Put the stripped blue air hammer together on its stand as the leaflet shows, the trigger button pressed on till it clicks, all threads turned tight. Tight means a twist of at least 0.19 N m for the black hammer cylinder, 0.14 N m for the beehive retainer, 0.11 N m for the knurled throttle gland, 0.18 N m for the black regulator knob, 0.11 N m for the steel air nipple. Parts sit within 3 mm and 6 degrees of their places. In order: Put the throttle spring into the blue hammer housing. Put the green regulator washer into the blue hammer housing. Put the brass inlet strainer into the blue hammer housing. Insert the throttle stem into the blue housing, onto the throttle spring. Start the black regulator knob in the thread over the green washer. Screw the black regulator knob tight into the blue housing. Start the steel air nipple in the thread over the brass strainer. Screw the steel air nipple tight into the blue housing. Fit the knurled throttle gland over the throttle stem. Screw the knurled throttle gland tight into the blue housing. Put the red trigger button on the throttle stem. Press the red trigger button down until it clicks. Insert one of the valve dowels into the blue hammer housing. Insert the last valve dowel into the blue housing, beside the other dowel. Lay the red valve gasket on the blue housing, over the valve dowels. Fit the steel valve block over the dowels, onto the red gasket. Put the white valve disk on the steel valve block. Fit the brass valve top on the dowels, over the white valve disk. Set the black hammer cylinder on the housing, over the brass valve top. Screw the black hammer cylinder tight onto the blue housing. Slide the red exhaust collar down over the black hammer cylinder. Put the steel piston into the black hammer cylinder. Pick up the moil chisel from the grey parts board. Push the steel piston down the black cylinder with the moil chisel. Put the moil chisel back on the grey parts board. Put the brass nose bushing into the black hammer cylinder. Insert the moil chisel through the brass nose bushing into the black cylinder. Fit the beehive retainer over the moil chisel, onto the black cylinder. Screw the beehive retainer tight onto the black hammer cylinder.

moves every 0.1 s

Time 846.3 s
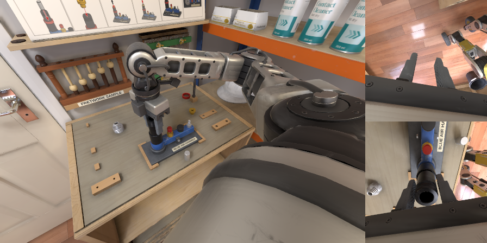C544 R476583330500600500581500441041e545540346 L397558216500600500600500506035e401519146 E451544

R500500500500447500500
R501500500500446500500
R501500500500446500500
R500500500500446500500e501495501
R500500500500446500500
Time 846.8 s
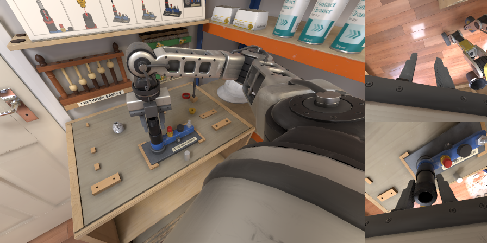C544 R476582330500600500593500538041e545539346 L397558216500600500600500506035e401518146 E451544

R500500500500446500500
R500500500500446500500
R500500500500446500500
R500500500500447500500
R500501500500446500500
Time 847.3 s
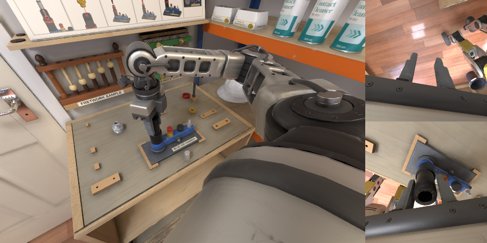C544 R476582331500600500517500598041e545538347 L397558216500600500600500506035e401519146 E451544

R500500500500446500500
R500500500500446500500
R499500500500446500500
R499500500500446500500e502496501
R500500500500446500500
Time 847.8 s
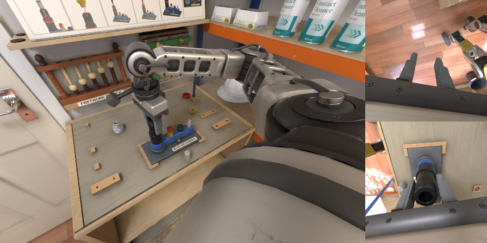C544 R476582331500600500425500566041e545538347 L397558216500600500600500506035e401518146 E451544

R501500500500446500500
R500500500500446500500
R500500500500447500500
R500500500500447500500
R500500500500446500500
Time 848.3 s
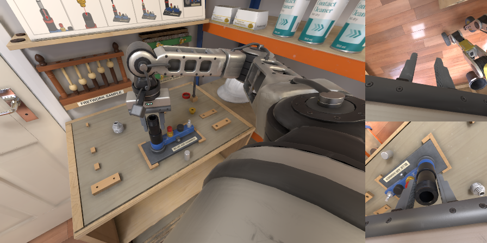C544 R476582330499600500404500472041e546537347 L397558216500600500600500506035e401518146 E451544

R500500501500446499500
R500500501500446499500
R500500500500446500500e500496500
R500500499500458500500
R500500500500480500500
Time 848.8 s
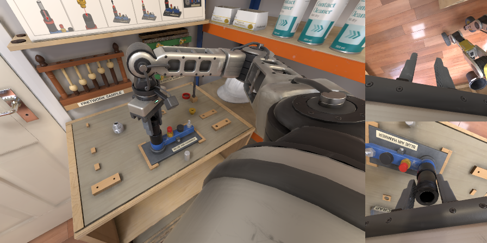C543 R476583331500600500460500408041e545537347 L397558216500600500600500506035e401519146 E451544

R500500500500495500482
hold
hold
hold
R500500501500513500500
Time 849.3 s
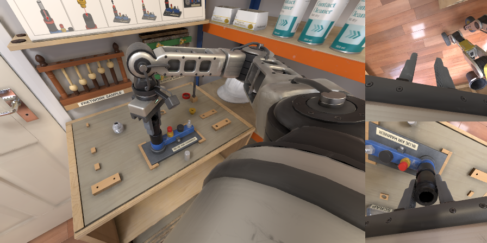C544 R476583330500600500460500409035e546537347 L397558216500600500600500506035e401519146 E451544

R500500501500536500500
R501500501500552500500
R501500501500557500500
R501500501500558500500
R500500501500558500500
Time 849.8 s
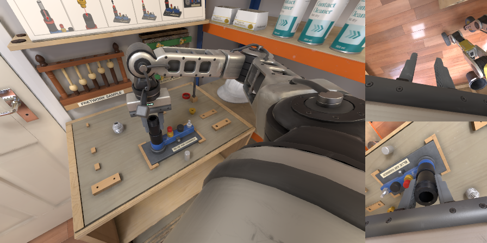C543 R476583330500600500402500481035e545538347 L397558216500600500600500506035e401519146 E451544

R500500501500558500500
R500500501500558500500e499499500
R500500501500558500500
R500500501500558500500
R500500501500558500500
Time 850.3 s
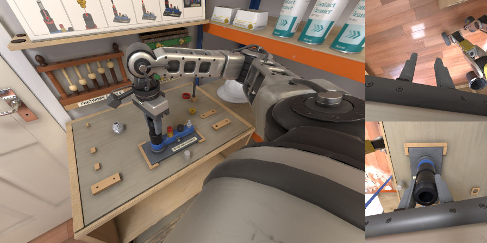C543 R476583330500600500437500577035e545538347 L397558216500600500600500506035e401519146 E451544

R500500501500558500500
R500500501500558500500
R500500501500558500500e499499500
R500500501500558500500
R500500501500557500500
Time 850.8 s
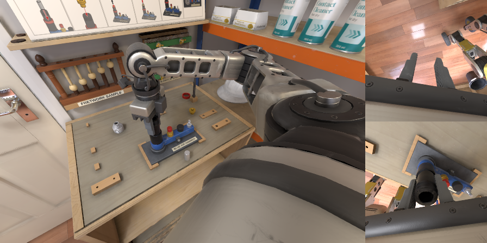C543 R476583330500600500538500592035e545539347 L397558216500600500600500506035e401519146 E451544

R500500501500557500500
R500500501500558500500
R500500501500558500500
R500500501500558500500e500499500
R500500501500553500500
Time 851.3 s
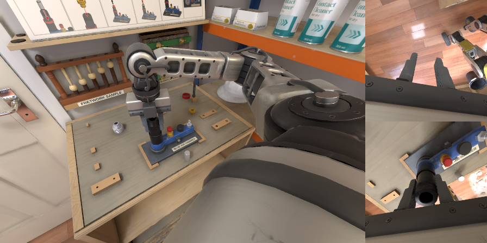C544 R476583331500600500599500512034e545540346 L397558216500600500600500506035e401519146 E451544

R501500500500544500500
R500500500500535500500
R500500500500529500500
R500500500500522500500
R500500500500517500500
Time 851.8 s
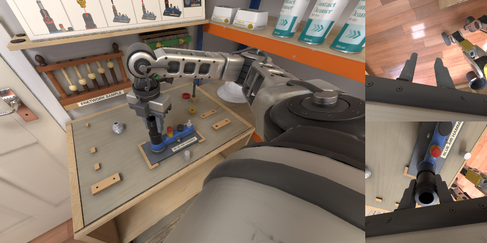C544 R476583331500600500591500459034e545540346 L397558216500600500600500506035e401519146 E451544

R500500500500512500500
R500500500500506500500
hold
hold
R500500500500503500510
R500500500500503500507
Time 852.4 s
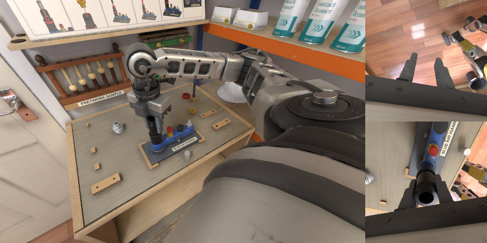C544 R476583331500600500588500453039e545540346 L397558216500600500600500506035e401519146 E451544

R500500500500502500500
hold
R500499500
R500494500
R500487500
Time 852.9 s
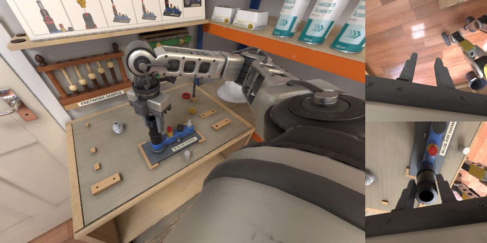C544 R476581331500600500587500451041e545540346 L397558216500600500600500506035e401519146 E451544

R500477500
R501468501
R504465506e500482502
R509470513e510478501
R517486524e522487497
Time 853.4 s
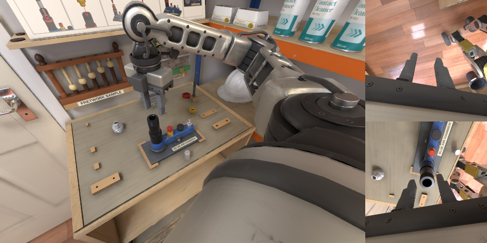C543 R478566334500600500587500451041e546531347 L397557216500600500600500506035e401518146 E451544

R522504532e529496494
R522522534
R519532530
R514529520
R509520512
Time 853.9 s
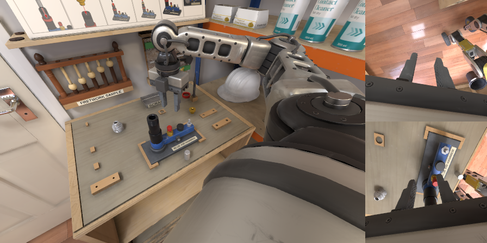C544 R488576349500600500587500451041e559532343 L397557216500600500600500506035e401518146 E451544

R504510506
hold
hold
hold
B500500504
B500500517
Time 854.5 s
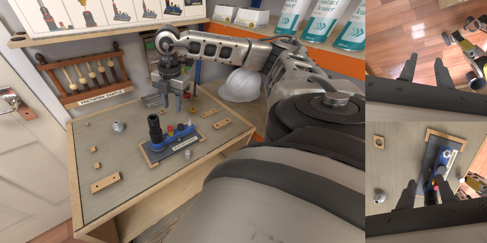C544 R489578350500600500587500451041e561532343 L397557216500600500600500506035e400518146 E451544

B500500534
R498500499 B500500550
L500500498 B500500560
B500500564
B500500561
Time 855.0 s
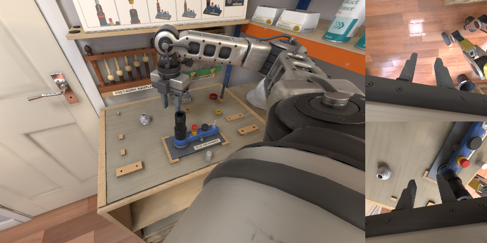C544 R489578350500600500587500452041e563532342 L397557216500600500600500507035e399518148 E451544

B500500553
B500500539
L500500501 B500500522
R501500500
L500500502
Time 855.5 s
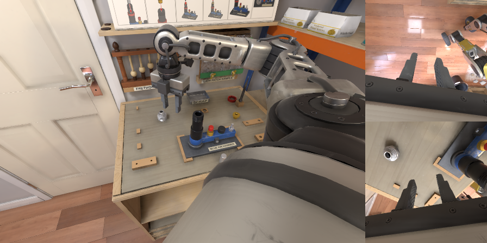C544 R489578350500600500587500451041e560532343 L397557216500600501600500506035e401518145 E451544

R501500500 L500500501
hold
hold
R506501505500503500503
R514503512500507500504
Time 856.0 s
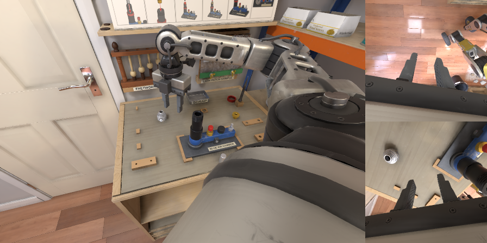C544 R491578352500600500586500449045e561532343 L397557216500600500600500506035e401518146 E451544

R525505521501512500500
R534507528501517499500
R540508533501520499500
R542510535501520499503
R542510535501521499500
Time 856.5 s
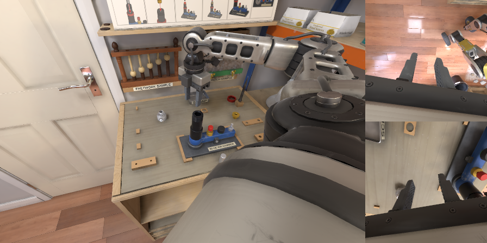C544 R510583368502600501564500423048e573530336 L397557216500600500600500506035e401518146 E451544

R542511534500521499500
R541511534501520499500
R541512535501520499504
R542513535501521499500
R542513534501521499500
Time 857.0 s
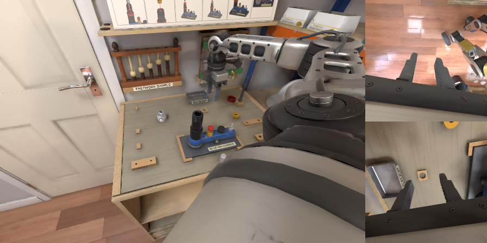C544 R533590387504600501529500404052e579528333 L397557216500600500600500506035e401518146 E451544

R541513534501520499500
R540514534500520499503
R540515534500520498500
R540516533500520498500
R536517530501518499500
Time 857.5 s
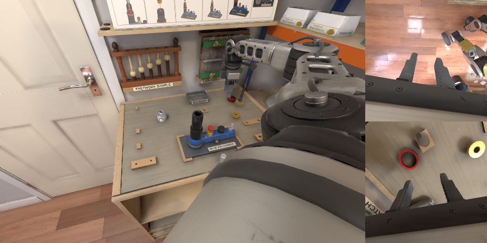C544 R556598405506600499491499400055e573532337 L397557216500600500600500506035e401518146 E451544

R530517526501515499500
R519514518501510499500
R509510509500505499500
R503505504
hold
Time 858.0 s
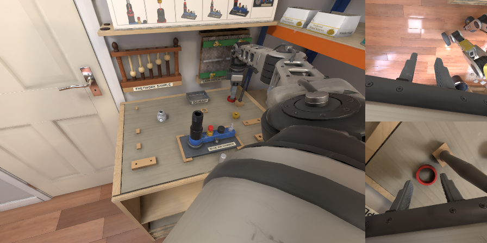C544 R564603412507600498478499402055e562537342 L397557216500600500600500506035e401518146 E451544

hold
hold
hold
R500504499
R501509498
R501515498501500500500
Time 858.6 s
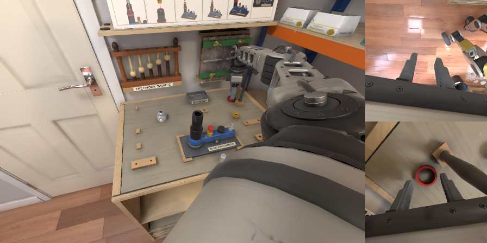C544 R564604412507600498479500402055e563538342 L397557216500600500600500506035e401518146 E451544

R501517499
R501512500
R500507500
R500503500
hold
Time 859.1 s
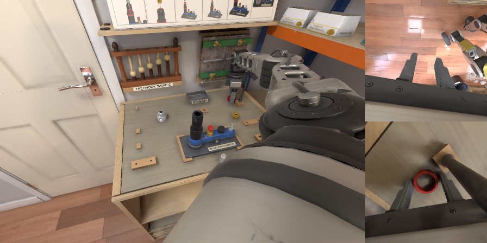C544 R564611411507600499479501402055e562540341 L397557216500600500600500506035e401518146 E451544

hold
R500500500500500500483
hold
R500500500
hold
R500500500500500500492
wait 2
R500495500
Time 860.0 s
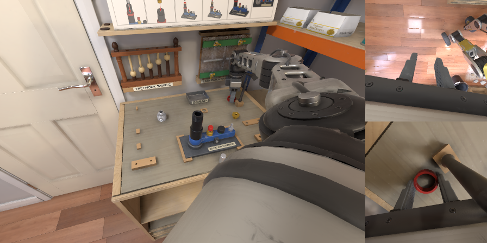C544 R564611411507600499479501402045e562540341 L397557216500600500600500506035e401518146 E451544

R500489500
R497482498
R494477493
R485476485
R476479476
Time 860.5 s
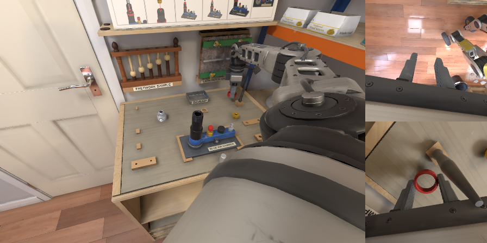C544 R561601408507600499479501402045e570534338 L397557216500600500600500506035e401518146 E451544

R466484471
R459488469
R455491471
R452493475
R449495478499500501500
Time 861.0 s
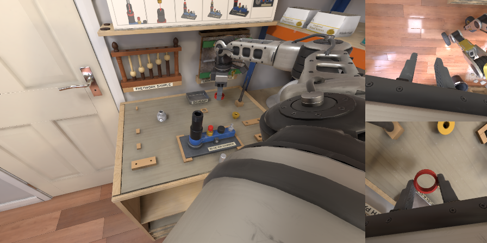C544 R542594394507600500478501402045e576530335 L397557216500600500600500506035e401518146 E451544

R448497481
R448499484e480506513
R448502485e475506514
R448504486e472507514
R448506485
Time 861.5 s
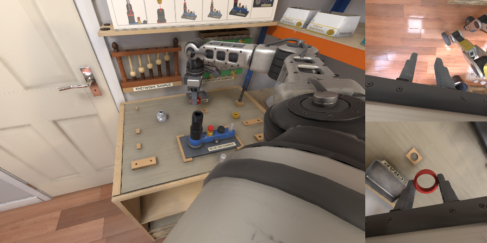C544 R510594384507600499478500402045e564534341 L397557216500600500600500506035e401518146 E451544

R451507485
R456509486
R467508489
R479505492
R490502496
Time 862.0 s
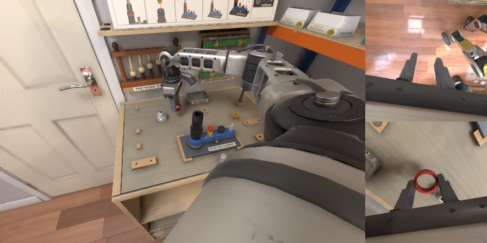C544 R491598377507600499478500402045e551538345 L397557216500600500600500506035e401518146 E451544

hold
hold
R500500500
R499500499500499500500
R495497493500494500500
R490492486500488500500
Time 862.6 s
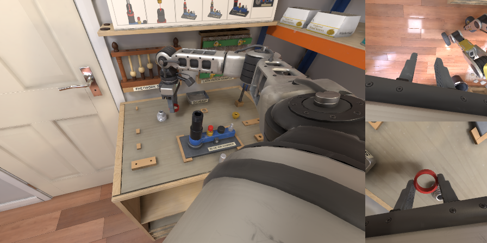C544 R488598375507600499482500402045e550538346 L397557216500600500600500506035e401518146 E451544

R482485475500478500500
R475479465500469500500
R470477460500464500500
R469476458500462499500
R468475457499461499500
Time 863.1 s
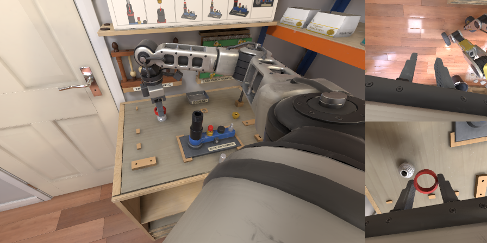C544 R475587357506600504539501408045e543537347 L397557216500600500600500506035e401518146 E451544

R468475457499461500500
R468475457500462500500e467492502
R468475456500462500500e463490500
R468475456499461500500e464481499
R468476457499462500500e463474497
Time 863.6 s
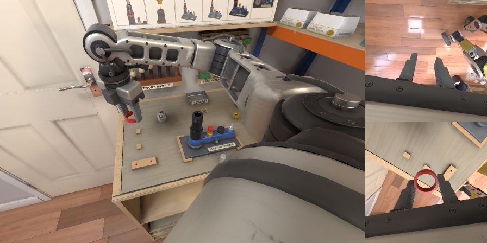C543 R457573333503600506591500458045e524531348 L397557216500600500600500506035e401518146 E451544

R469477459500464500500e463473493
R472479462500466501500
R479484471499474500500
R486489481499483500500e484489494
R493495492
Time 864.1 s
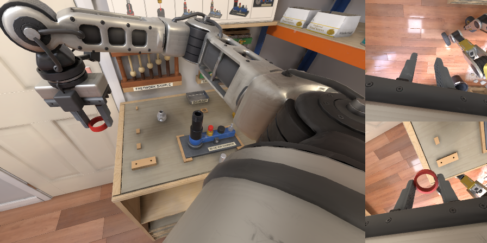C543 R445563316500600507600500509045e508521344 L397557216500600500600500506035e401518146 E451544

R498498498500498501500
hold
hold
B500500499
B500500494
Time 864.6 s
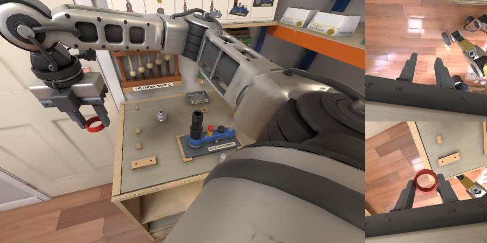C544 R443562315498600507599501513045e508520343 L397557216500600500600500506035e401518146 E451544

B500500483
B500500471
R501500501 L500500501 B500500460
L500500501 B500500450
R501500501 L500500501 B500500441
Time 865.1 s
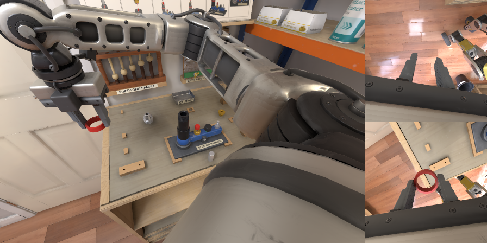C543 R444562315498600507599501513045e508520344 L397557216500600500600500506035e401518146 E451544

B500500434
B500500428
B500500425
R501500500 L500500501 B500500423
B500500424
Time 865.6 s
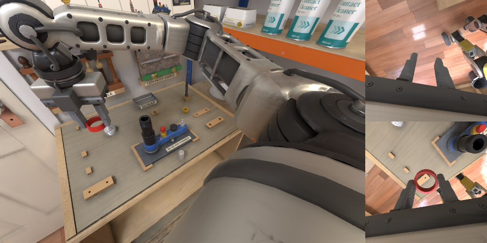C544 R444562315498600506599501513045e508521344 L397557217500600500600500506035e401518146 E451544

B500500426
B500500431
L500500499 B500500437
B500500445
R499500499 B500500454
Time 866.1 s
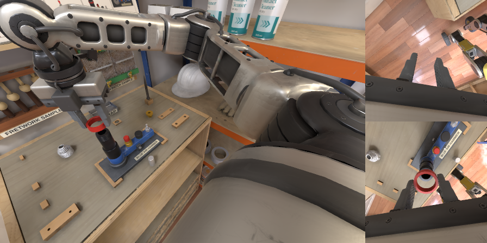C544 R444562315498600506599501513045e508521344 L397557216500600500600500507035e401518146 E451544

B500500464
L500500499 B500500476
B500500488
R499500499 L500500498
L500500499
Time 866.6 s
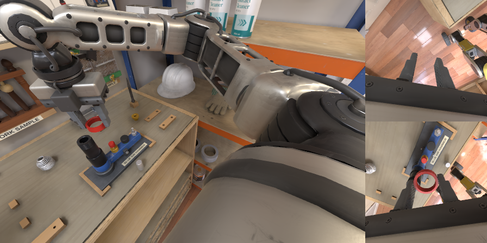C544 R444562315498600506599501513045e508521343 L397557216500600500600500507035e401518146 E451544

hold
hold
hold
E510500
E535500
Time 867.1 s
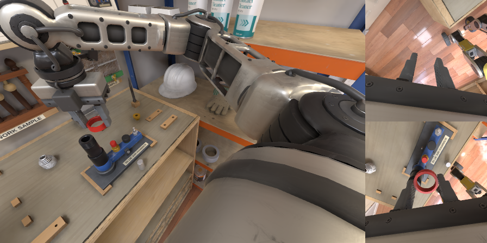C544 R444562315499600507599501512045e509521343 L397557217500600500600500506035e400518147 E452544

E568500
E596500
E609500
E603500
E577500
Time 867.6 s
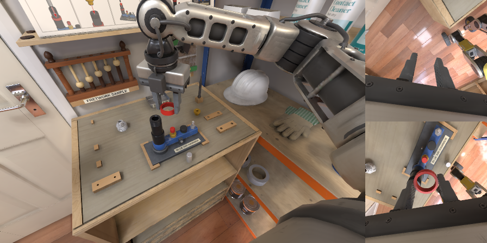C544 R493562331502600506593501462045e563521324 L403557269500600500590500456035e372518206 E481544

hold
hold
hold
hold
hold
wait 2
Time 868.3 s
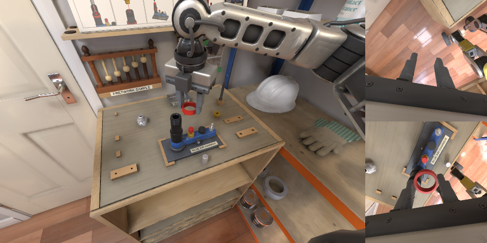C544 R503562331503600506588501453045e572521317 L408557278500600500585500447035e370518219 E487544

R493501500500496500500 Le500495499
R486502500500492500500
R479505500500489499500
R477508500500487499500
R482507500501490500500
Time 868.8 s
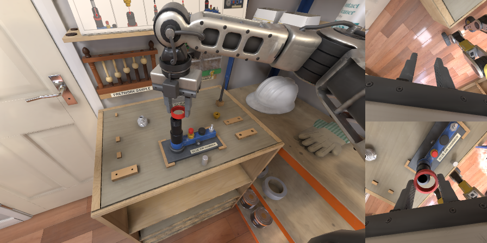C544 R494566331503600506595499469045e565522318 L408558278500600500585500447035e370518219 E487544

R490506500501495501500
R497504500500498500500
hold
R500500500500500500500
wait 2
R500501500
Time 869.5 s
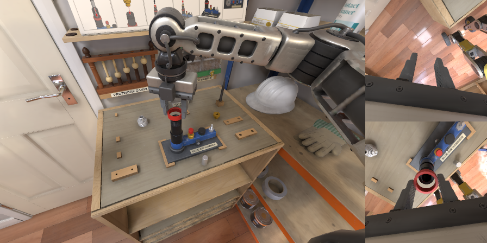C544 R493568331502600507596500472045e563523319 L408558278500600500585500447035e370518219 E487544

R501503501
R501505501
R501506501
R500506500
R500505500
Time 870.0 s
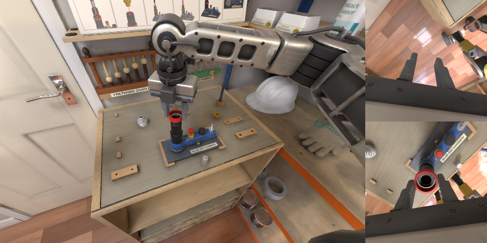C544 R493570331502600507596500472045e563524319 L408558278500600500585500447035e370518219 E487544

R500505500
R500505500
R500505500
R500506500
R500506500
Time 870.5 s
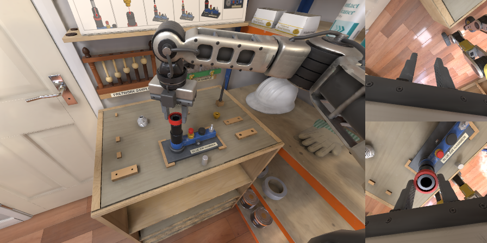C544 R493573331502600507596500472045e563525319 L408558278500600500585500447035e370518219 E487544

R500505500
R500505500
R500506500
R500506500
R500505500
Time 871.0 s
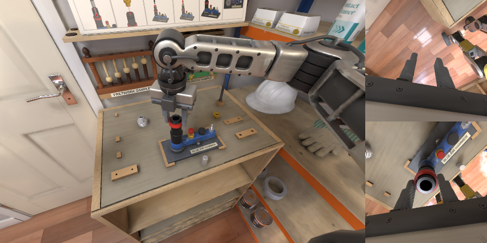C544 R493576331502600507596500472045e564527319 L408558278500600500585500447035e370518219 E487544

R500505500
R500505500
R500505500
R500505500
R500506500
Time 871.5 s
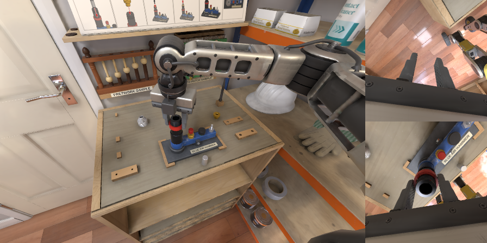C544 R493579331502600507596500472045e564528319 L408558278500600500585500447035e370518219 E487544

R500506500
R500505500
R500505500
R500506500
R500506500
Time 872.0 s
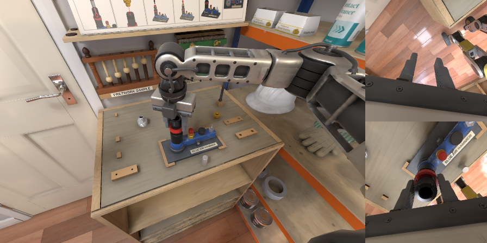C544 R493582331502600507596500472045e564530319 L408558278500600500585500447035e370518219 E487544

R500505500
R500505500
R500505500
R500505501
R500504501
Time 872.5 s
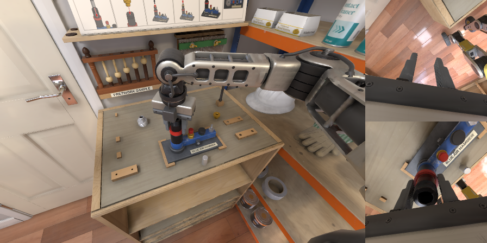C544 R493585331502600507596500472045e564531319 L408558278500600500585500447035e370518219 E487544

R500502500
hold
hold
R500501500500500500510
R500501500500500500507
